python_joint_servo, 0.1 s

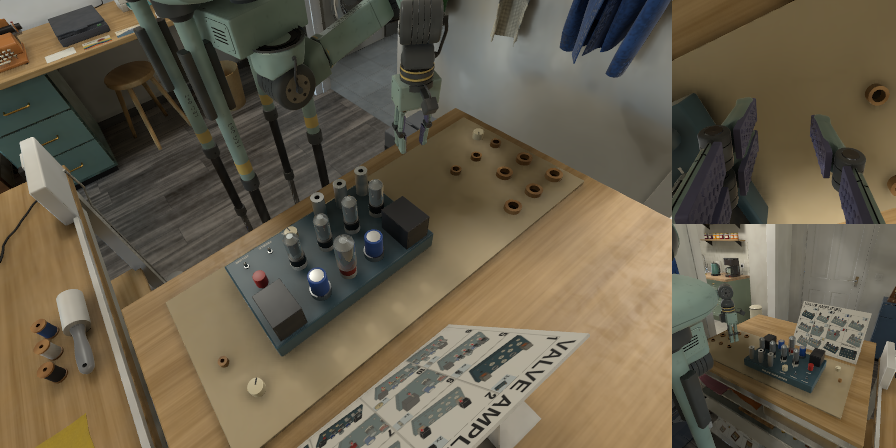R joints -82 104 66 129 64 99 -19, 551 79 140, 0 -1 -100, 54 84 -1, 40. Torso joints 616. Base. Camera 925 -458 655, -50 38 -77, 71 70 -12
arm.servo_j([-1.427, 1.811, 1.156, 2.244, 1.114, 1.724, -0.335])
arm.gripper.move(0.040)
torso.move(0.616)
base.move(0.000, 0.000, 0.000)

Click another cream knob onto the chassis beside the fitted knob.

arm.servo_j([-1.545, 1.793, 1.231, 2.170, 1.192, 1.715, -0.111])
arm.gripper.move(0.043)
